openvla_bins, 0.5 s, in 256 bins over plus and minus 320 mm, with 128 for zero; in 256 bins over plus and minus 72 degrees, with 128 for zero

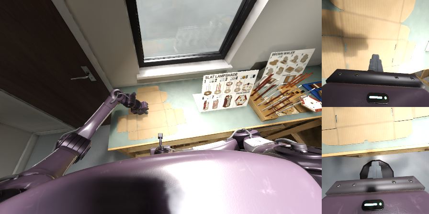R -7 260 684, -6 17 98, 99 -12 8, 0. L -108 41 801, 35 37 86, 92 -31 -25, 0. Base. Head -8 58. Camera 788, 0 -53 -85

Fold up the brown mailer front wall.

128 128 128 128 128 128 0 135 134 140 128 130 127 0 128 128 128 128 128
